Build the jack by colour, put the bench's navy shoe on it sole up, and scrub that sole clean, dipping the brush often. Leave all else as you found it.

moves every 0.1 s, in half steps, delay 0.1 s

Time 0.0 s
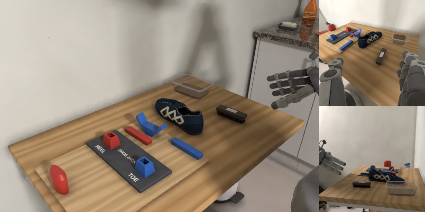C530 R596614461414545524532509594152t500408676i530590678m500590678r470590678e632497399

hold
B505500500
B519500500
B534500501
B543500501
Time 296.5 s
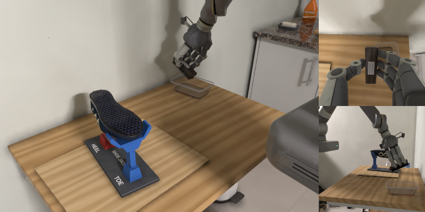C530 R520606519468589532578506562028t500472676i530522678m500523677r470524677e570480427

R444462410487522499500
R442464411487520499500
R442468411487520499500
R442470411487522499500
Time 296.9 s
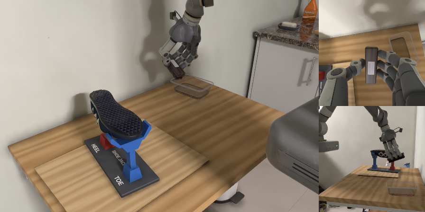C530 R508598500472592529587511548028t500472676i530522678m500523677r470524677e561473409

R441470409489522498500
R441470409488522497500
R440470410486522495500
R441472412486524495500
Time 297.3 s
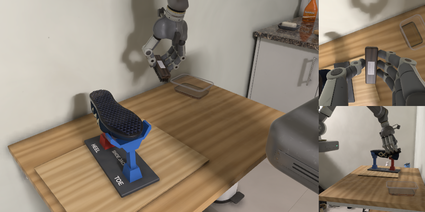C530 R495591480478594525594514531028t500472676i530522678m500523677r470524677e555470394

R441474412485524493500
R440474410485524493500
R440474410487524492500
R440476410486522491500
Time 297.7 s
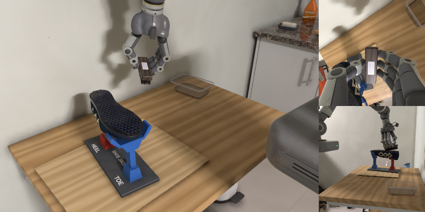C530 R483585460486597518599512512028t500472676i530522678m500523677r470524677e550471382

R440480410484522492500
R440484410484524492500
R440486410484524492500
R442492411485522493500i500487496m500485494
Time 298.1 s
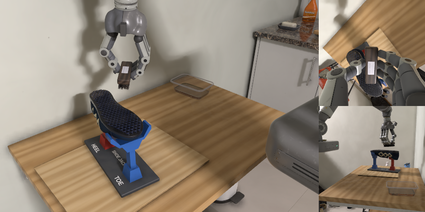C530 R470581440495599509600506492028t500472676i530522678m500523677r470524677e543474375

R444496417485520493500
R456498433488518494500
R467500452492514496500
R484500475494506499500
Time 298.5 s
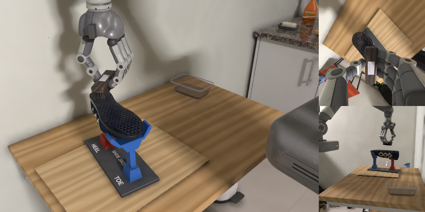C530 R460581424500600501598500478028t500472676i530523678m500523677r470524677e537479371

hold
R501498502
hold
R498500507
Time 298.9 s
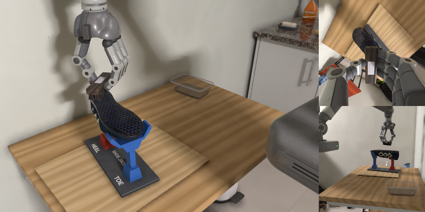C530 R459581423500600500598500478028t500472676i530523678m500523677r470524677e536479371

R481504546
R464508590501502502500
R453516619501504502500
R449520624501504502500
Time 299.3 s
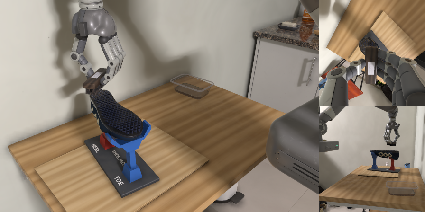C530 R452583440500600500597500477028t500472676i530523678m500523677r470524677e528488381

R458536602
R471552573498502501500
R486544538
R499526506498500501500
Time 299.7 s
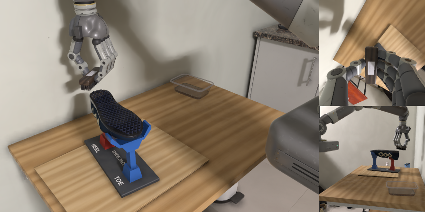C530 R446592457501600499597499475028t500472676i530523678m500523677r470524677e519503394

R525508460
R549500425
R563496400503500500500
R567500384503500500500
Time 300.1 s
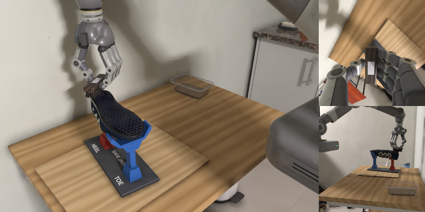C530 R454593443499600499597501475028t500472676i530522678m500523677r470524677e526490383

R569502378503500500500
R574504374
R547500426500500497500
R486492525500500497500
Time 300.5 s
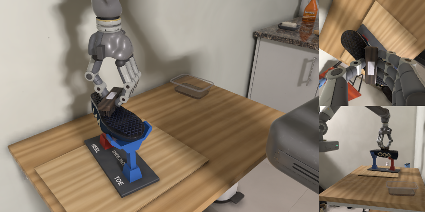C530 R468592420498600502597503475028t500472676i530522678m500523677r470524677e540477368

R435488604500500497500
R423492633
R429496623497500500500
R437498608
